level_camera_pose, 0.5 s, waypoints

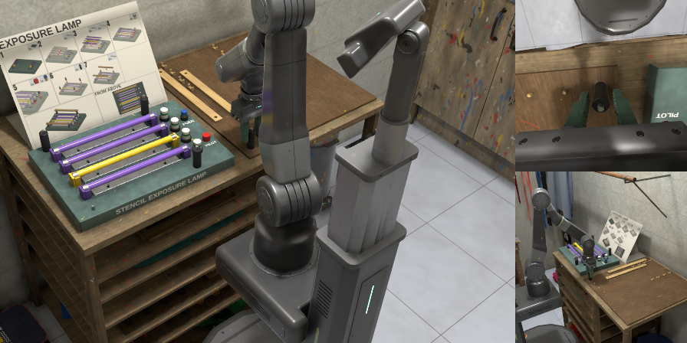R 37 1084 1404, 0 100 0, -78 0 -63, 33. Base. Camera 1135, 3 65 76, 100 -5 0
R509771601500600500422500437033 B500500500

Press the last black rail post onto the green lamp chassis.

R509771601500600500422500437000
